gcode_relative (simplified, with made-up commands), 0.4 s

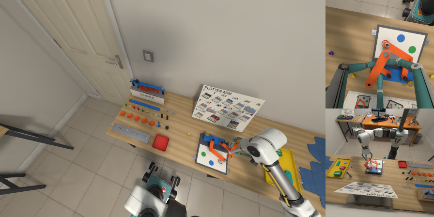R 541 -320 935, 0 -1 -100, 21 98 -1, 35, tips 0 -19 200, 24 12 200, -22 14 199. Base. Camera 231 23 1686, 44 24 -87, 47 -88 -1

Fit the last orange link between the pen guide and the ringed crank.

G91 G1 X-3.1 Y3.0 Z-2.4 A0.0 B0.0 C-1.8 S20.2
